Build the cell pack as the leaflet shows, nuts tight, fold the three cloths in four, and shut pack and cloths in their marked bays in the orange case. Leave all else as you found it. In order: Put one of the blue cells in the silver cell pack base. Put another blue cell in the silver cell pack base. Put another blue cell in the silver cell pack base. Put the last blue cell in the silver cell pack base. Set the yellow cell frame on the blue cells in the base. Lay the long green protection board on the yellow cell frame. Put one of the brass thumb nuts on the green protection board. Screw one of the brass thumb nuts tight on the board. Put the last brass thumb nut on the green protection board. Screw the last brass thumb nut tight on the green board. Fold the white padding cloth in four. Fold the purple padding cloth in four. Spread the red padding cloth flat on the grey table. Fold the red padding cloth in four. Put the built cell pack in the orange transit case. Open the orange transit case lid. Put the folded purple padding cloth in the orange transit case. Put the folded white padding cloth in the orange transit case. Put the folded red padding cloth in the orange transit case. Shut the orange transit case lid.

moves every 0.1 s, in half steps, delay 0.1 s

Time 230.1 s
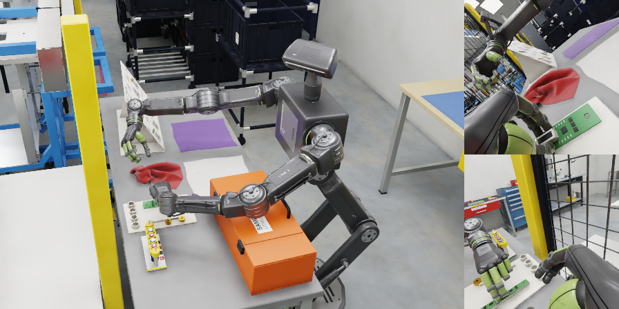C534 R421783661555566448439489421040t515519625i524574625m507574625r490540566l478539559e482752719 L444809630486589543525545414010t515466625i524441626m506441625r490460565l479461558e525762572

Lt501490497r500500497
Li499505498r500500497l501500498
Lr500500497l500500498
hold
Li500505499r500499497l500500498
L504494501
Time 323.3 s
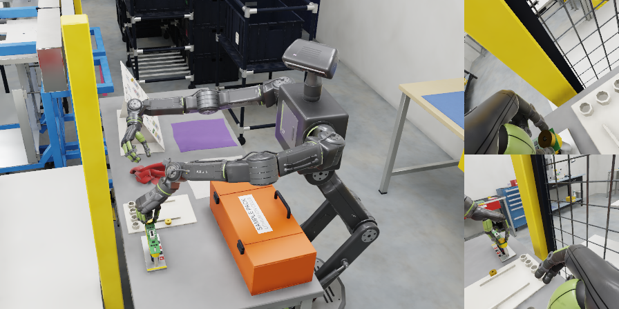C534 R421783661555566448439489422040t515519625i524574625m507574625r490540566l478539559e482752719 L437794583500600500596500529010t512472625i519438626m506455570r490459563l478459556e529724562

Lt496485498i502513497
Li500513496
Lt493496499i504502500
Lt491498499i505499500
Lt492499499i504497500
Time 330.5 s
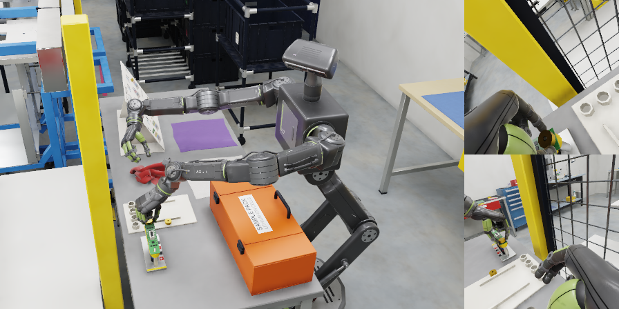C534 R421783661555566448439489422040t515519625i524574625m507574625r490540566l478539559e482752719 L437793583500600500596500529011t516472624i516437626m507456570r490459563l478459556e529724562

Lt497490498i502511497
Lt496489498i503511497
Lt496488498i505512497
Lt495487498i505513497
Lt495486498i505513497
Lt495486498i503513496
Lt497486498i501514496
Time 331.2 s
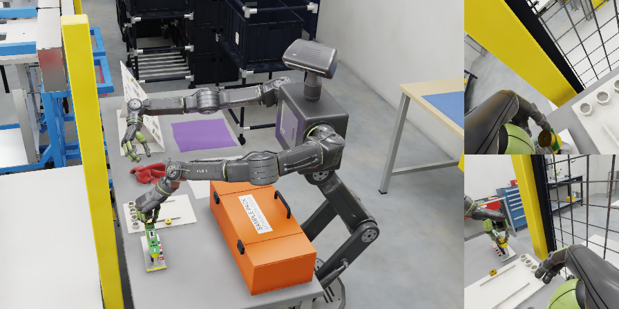C534 R421783661555566448439489422040t515519625i524574625m507574625r490540566l478539559e482752719 L437793583500600500596500529008t510471625i523439626m506456570r490459563l478459556e529724562

Lt499486498
Lt492498499i503500500
Lt491500499i505497500
Lt494504499i504494500
Lt502507499i497492500
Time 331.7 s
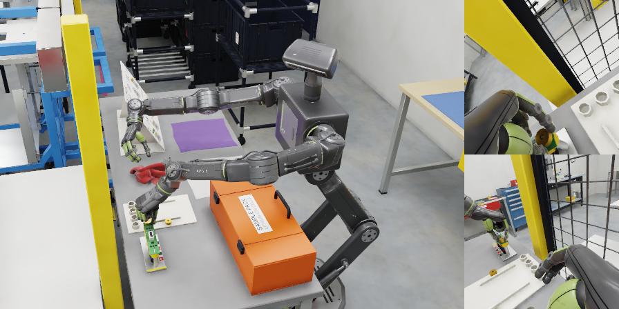C534 R421783662555566448439488422040t515519625i524574625m507574625r490540566l478539559e482752719 L437793583500600500596500529003t501467625i530444625m506456570r490459563l478459556e529724562

Lt511508500i489492500
Lt516507500i485493500
Lt513503500i488498500
Lt507497499i494504499
Lt503491499i499511499
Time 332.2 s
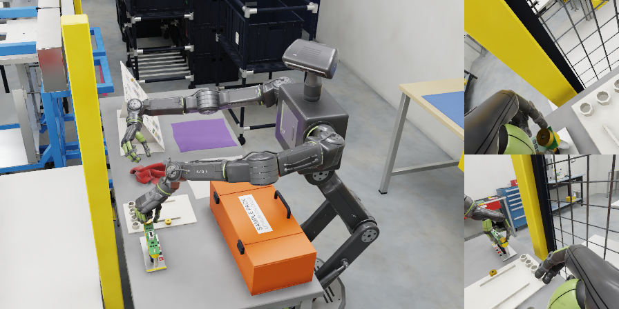C534 R421783661555566448439488421040t515519625i524574625m507574625r490540566l478539559e482752719 L437793583500600500596500529017t514476625i517432625m506456570r490459563l478459556e529724562

Lt501487498i501514498
Lt498490498i502513497
hold
Lt496492498i503512496
Lt496490498i504512497
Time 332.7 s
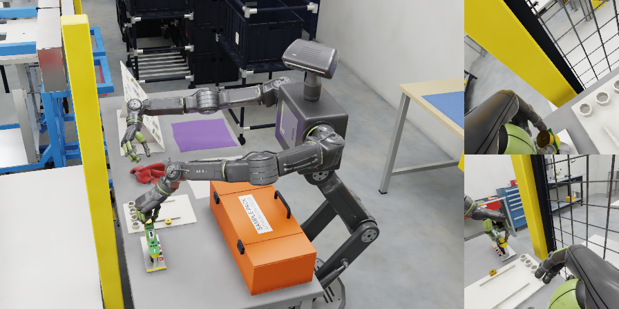C534 R421783661555566448439489422040t515519625i524574625m507574625r490540566l478539559e482752719 L436793583500600500596500529009t515471624i516437626m507456570r490459563l478459556e529724562

Lt495489498i505512497
Lt494488498i505513497
Lt494487498i504514496
Lt494487498
Lt496488498i500510497
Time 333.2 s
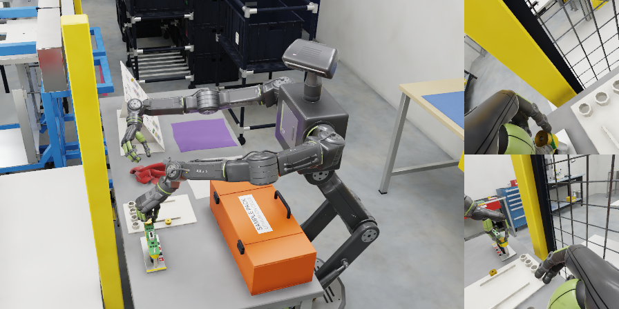C534 R421783662555566448439488422040t515519625i524574625m507574625r490540566l478539559e482752719 L437793583500600500596500529004t510468625i524443625m506456570r490459563l478459556e529724562

Lt492503500i505496502
Lt490507500i508491503
Lt491508500i507490502
Lt499508501i501492501
Lt507509500i492492500
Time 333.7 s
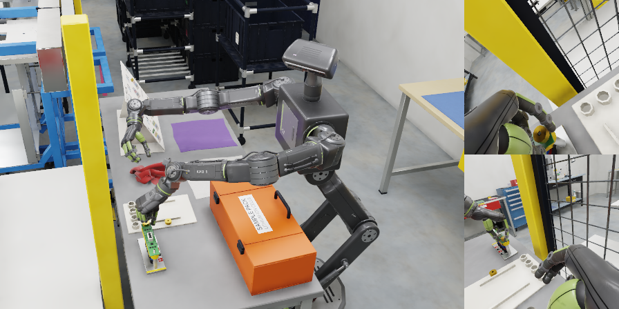C534 R421783661555566448439489421040t515519625i524574625m507574625r490540566l478539559e482752719 L437793583500600500596500529003t500467624i531443625m506456570r490459563l478459556e529724562

Lt515509500i486492500
Lt515506500i486495500
Lt510500500i492501500
Lt504492499i497509499
Lt501487498i500514498
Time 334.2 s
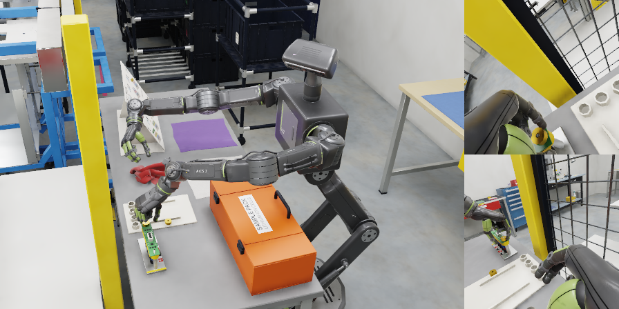C534 R421783662555566448439488422040t515519625i524574625m507574625r490540566l478539559e482752719 L436793583500600500596500529018t515477625i516432626m506456570r490459563l478459556e529724562

Lt498489498i501514497
hold
Lt497496499i502506498
Lt496495499i503505498
Lt495494499i504505498
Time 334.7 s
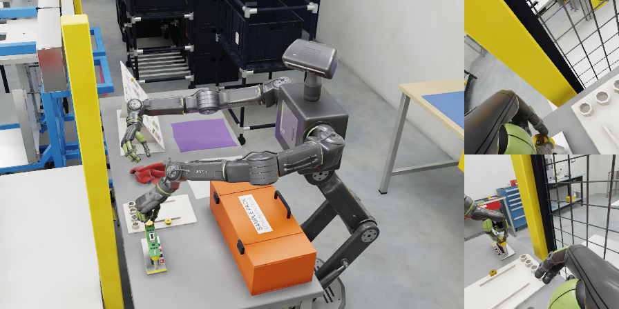C534 R421783661555566448439489421040t515519625i524574625m507574625r490540566l478539559e482752719 L437793583500600500596500529002t515466623i517444624m507456570r490459563l478459556e529724562

Lt494493499i504505499
Lt494493499i504504499
Lt494494500i503503500
Lt495495500i503503500
Lt490506501i506494503
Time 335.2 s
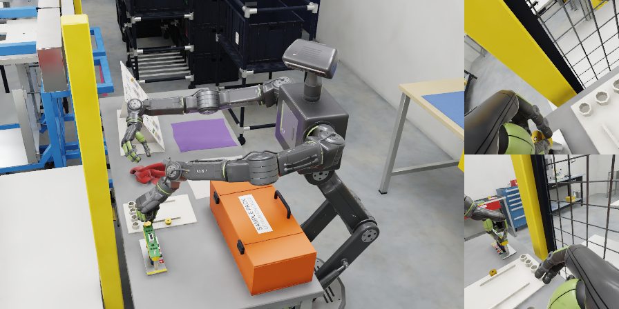C534 R421783661555566448439489422040t515519625i524574625m507574625r490540566l478539559e482752719 L437793583500600500596500529000t511460624i523450622m506456570r490459563l478459556e529724562

Lt489508501i507491503
Lt488508500i507491502
Lt495506499i502493500
Lt504507499i495492500
Lt512509500i488492500
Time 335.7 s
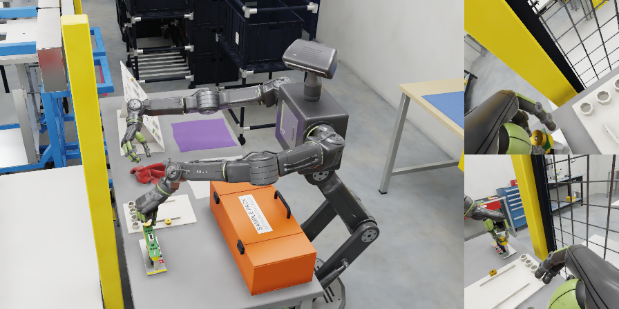C534 R421783661555566448439489421040t515519625i524574625m507574625r490540566l478539559e482752719 L437793582500600500596500529005t499468625i531442625m506456570r490459563l478459556e529724562

Lt516507500i485494500
Lt513502500i490499500
Lt507495499i496505499
Lt502489498i500511498
Lt500488498i501513498
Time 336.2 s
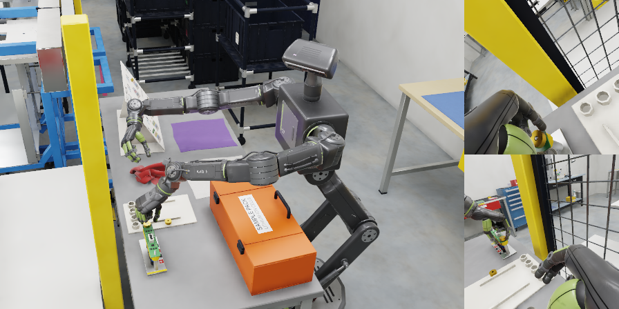C534 R421783661555566448439489421040t515519625i524574625m507574625r490540566l478539559e482752719 L437793583500600500596500529015t516475624i516435625m507456570r490459563l478459556e529724562

Lt497491499
Li502507498
Lt496497499i502505498
Lt496496499i504505498
Lt495496499i504503499
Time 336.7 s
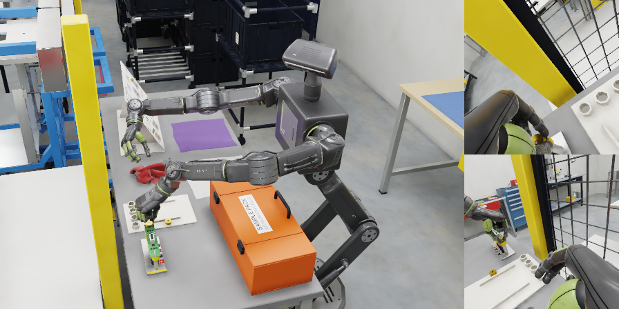C534 R421783661555566448439488422040t515519625i524574625m507574625r490540566l478539559e482752719 L437793583500600500596500529000t515464623i517446623m507455570r490459563l478459556e529724562

Lt494495500i504502500
Lt494494500i504502500
Lt494494500i503503500
Li502503500
Lt489506500i506493503
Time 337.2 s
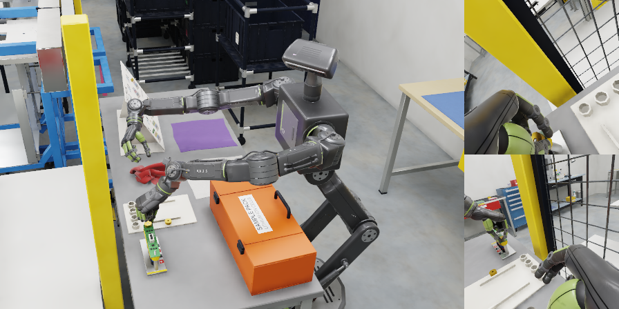C534 R421783662555566448439488422040t515519625i524574625m507574625r490540566l478539559e482752719 L437793583500600500596500529000t511460624i524451623m506456570r490459563l478459556e529724562

Lt487509500i507490503
Lt489509500i506490502
Lt498508500i499492501
Lt509509500i491491500
Lt515508500i485492500
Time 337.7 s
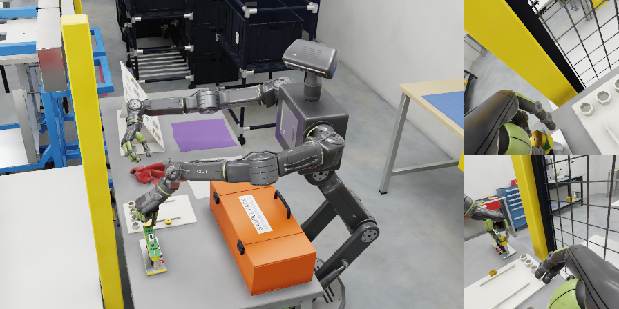C534 R421783661555566448439489421040t515519625i524574625m507574625r490540566l478539559e482752719 L437793582500600500596500529006t499469625i531440626m506456570r490459563l478459556e529724562

Lt514504500i487496500
Lt509498499i493503499
Lt504492498i499509498
Lt501488498i501513498
Lt498490498i502511498
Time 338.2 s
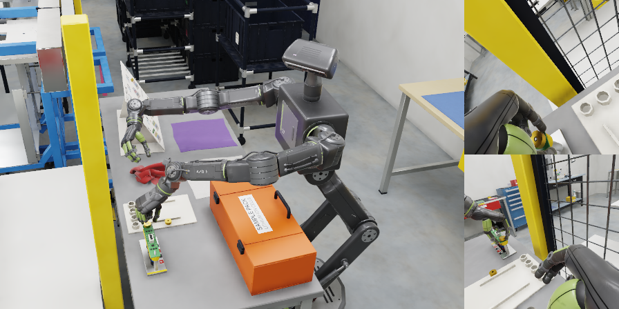C534 R421783661555566448439489421040t515519625i524574625m507574625r490540566l478539559e482752719 L437793583500600500596500529012t516473624i515437625m507456570r490459563l478459556e529724562

Lt497494499
Lt496497500i502506498
Li503503499
Lt496497500i504502499
Lt495496500i504502500
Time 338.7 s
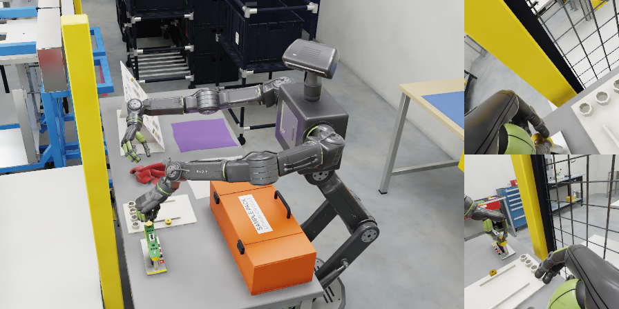C534 R421783661555566448439488422040t515519625i524574625m507574625r490540566l478539559e482752719 L437793583500600500596500529000t514464623i518448623m507456570r490459563l478459556e529724562

Lt494495500i504503500
Lt494494499i503503500
Lt495494499i502503500
Lt490505500i505493502
Lt489509501i507491503
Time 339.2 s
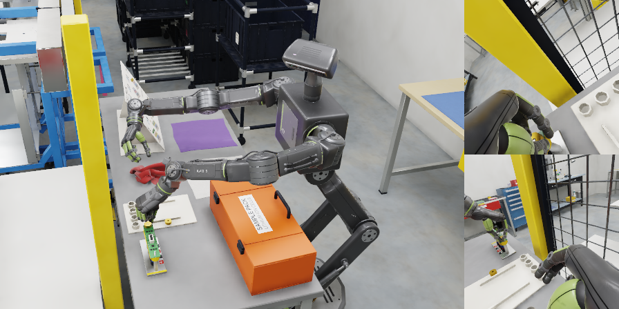C534 R421783662555566448439488422040t515519625i524574625m507574625r490540566l478539559e482752719 L437793583500600500596500529000t509459623i524451623m506456570r490459563l478459556e529724562

Lt489509500i507491502
Lt496507500i502493501
L502498501t506508500i494492500
Lt513508500i487492500
Lt516506500i486494500
